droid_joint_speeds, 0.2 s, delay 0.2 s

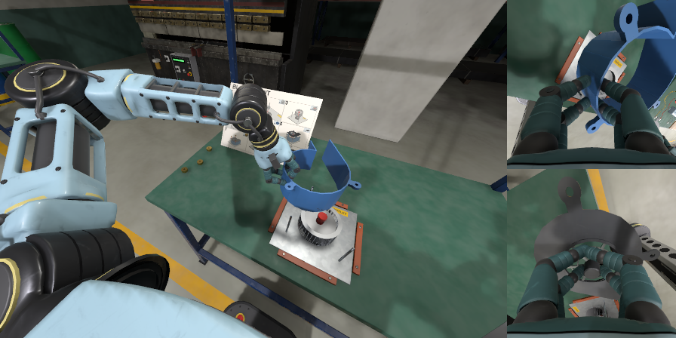R joints 92 109 -79 120 -85 101 31, 305 -478 178, 0 0 -100, -93 35 0, 0, tips 19 -10 127, 19 -2 121, -19 18 131, -19 -17 131. L joints 123 54 -112 123 -77 59 11, 439 100 204, 24 -34 -91, 51 -75 42, 0, tips 18 6 130, 19 -7 129, -19 -7 129, -19 6 130. Torso joints 699. Base. Head 27 46. Camera 125 35 550, 62 32 -72, 45 -89 0

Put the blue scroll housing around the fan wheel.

[0.00, 0.00, 0.00, 0.00, 0.00, 0.00, 0.00, 1.00, 0.000, 0.000, 0.000, 0.000, 0.000, 0.000, 0.000, 0.000, 0.000, 0.000, 0.000, 0.000, -0.37, -0.33, 0.17, -0.40, 0.27, 0.11, -1.04, 1.00, 0.000, 0.000, 0.000, 0.000, 0.000, 0.000, 0.000, 0.000, 0.000, 0.000, 0.000, 0.000, 0.000, 0.000, 0.000, 0.00, 0.00, 0.00]
